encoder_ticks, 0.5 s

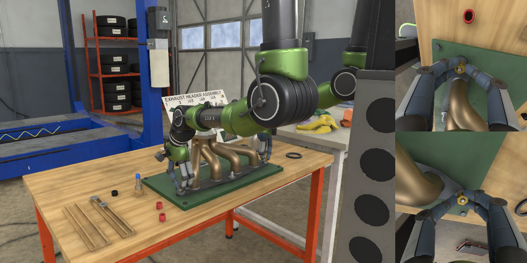R joints 5 -4 86 30 -99 61, 402 -207 49, 4 -9 -100, 42 -90 10, 10, tips 0 -14 145, 12 13 146, -12 13 146. L joints -4 -14 95 -7 -47 -168, 404 207 49, -10 0 -100, 99 8 -10, 10, tips 0 14 144, 12 -11 146, -12 -15 145. Torso joints 740. Base. Camera -311 693 453, 76 -60 -25, -62 -78 -1
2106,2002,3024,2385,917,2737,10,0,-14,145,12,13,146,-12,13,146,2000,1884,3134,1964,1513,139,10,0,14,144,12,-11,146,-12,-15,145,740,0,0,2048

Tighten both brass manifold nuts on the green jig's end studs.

2095,2012,3025,2344,850,2626,19,0,-18,145,12,18,146,-12,18,146,1977,1887,3142,1855,1467,343,18,0,18,144,12,-15,146,-12,-18,145,740,0,0,2048
